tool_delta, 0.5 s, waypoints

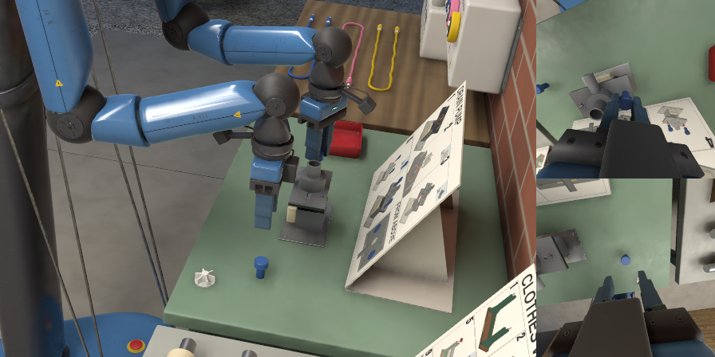R 53 735 1049, 0 100 0, -19 0 -98, 44. L 156 738 1278, 0 100 0, 64 0 77, 24. Base. Camera 1717, 4 53 84, 100 -8 0

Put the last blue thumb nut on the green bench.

R501500501500500498500 L502501483500500500490 B500500500
